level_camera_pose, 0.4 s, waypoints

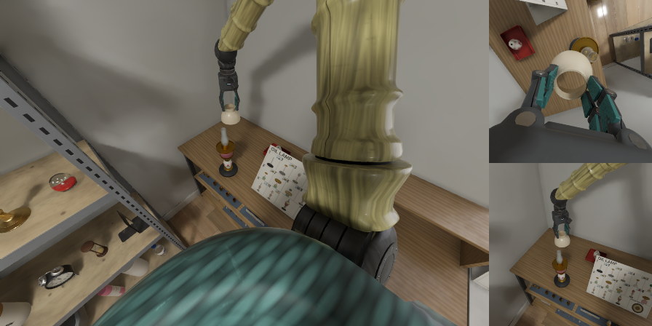R -73 430 736, -1 100 1, -99 0 -17, 54. Base. Head -39 50. Camera 878, 0 76 65, 100 0 0
R482608434499600501401500483054 B500500500 E500500

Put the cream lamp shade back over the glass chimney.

R473615421500600500402500483046
